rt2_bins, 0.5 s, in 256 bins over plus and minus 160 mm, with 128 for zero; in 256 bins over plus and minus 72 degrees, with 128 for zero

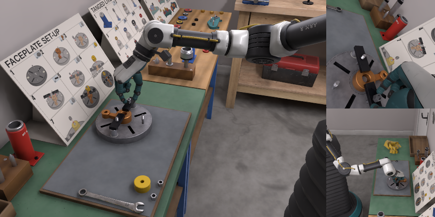R 473 -547 91, -1 -1 -100, 96 30 -1, 9, tips 15 30 124, 15 64 126, 6 44 74, -10 40 65, -21 39 59. Base. Camera 520 268 633, -15 -80 -58, -98 19 0

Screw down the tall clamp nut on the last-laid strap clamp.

0 130 128 127 128 128 175 231 128 128 128 128 128 128 128 128 128 128 128 128 128 128 128 128 128 128
